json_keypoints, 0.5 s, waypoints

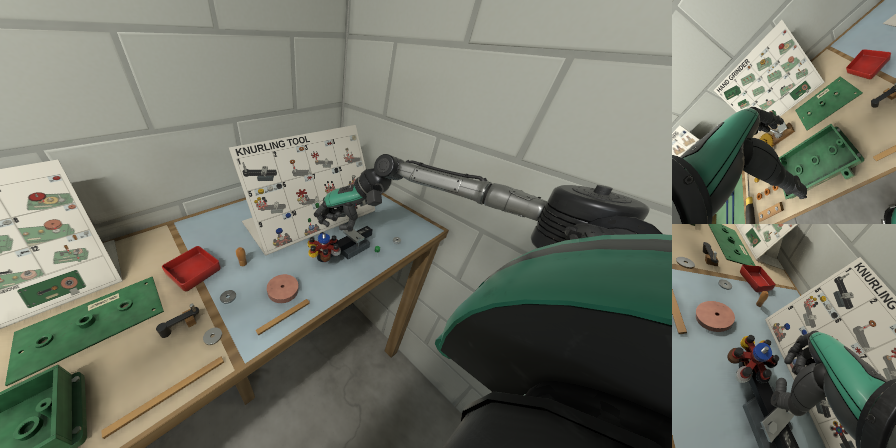R 517 -392 944, 5 5 -100, 79 61 7, 13, tips 17 27 107, 17 67 108, 6 43 75, -10 40 66, -21 39 60. L 439 264 1102, 0 0 -100, -100 0 0, 96, tips 15 12 123, 21 -106 124, 4 -106 125, -12 -107 122, -28 -104 102. Base. Head -38 34. Camera 101 -54 1368, 61 -50 -61, -61 -79 4
{"right": {"points": [511.0, -397.6, 1063.2, 503.8, -401.8, 942.4, 530.1, -381.3, 944.7], "thumb": [17.2, 26.9, 106.5], "index": [17.1, 67.4, 108.2], "middle": [6.3, 43.3, 74.7], "ring": [-9.8, 40.2, 65.8], "little": [-21.4, 39.0, 60.0]}, "left": {"points": [438.9, 263.8, 1222.2, 380.8, 263.7, 1102.2, 496.8, 263.8, 1102.1], "thumb": [15.1, 12.0, 123.1], "index": [21.1, -105.7, 124.2], "middle": [4.0, -106.2, 125.3], "ring": [-12.5, -106.9, 121.5], "little": [-28.1, -104.4, 102.2]}, "base": [0.0, 0.0, 0.000], "head": [-0.657, 0.598]}

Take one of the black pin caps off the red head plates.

{"right": {"points": [529.3, -371.0, 1063.2, 525.2, -377.3, 942.3, 541.2, -347.6, 944.9], "thumb": [17.2, 26.8, 106.2], "index": [17.5, 66.5, 107.7], "middle": [6.3, 43.5, 74.2], "ring": [-9.8, 39.6, 65.5], "little": [-21.0, 39.0, 59.5]}, "left": {"points": [439.1, 263.8, 1222.1, 381.1, 263.7, 1102.1, 497.1, 263.8, 1102.0]}, "base": [0.1, 0.2, 0.000], "head": [-0.654, 0.597]}
